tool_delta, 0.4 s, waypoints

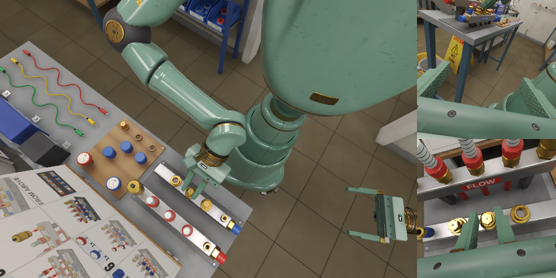R -15 580 89, -40 75 -53, -80 0 60, 25. L 451 619 41, -96 21 19, 18 -6 98, 110. Base. Camera 673, 5 92 38, 100 -6 0

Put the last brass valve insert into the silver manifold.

R508564479500500500503 L500500500
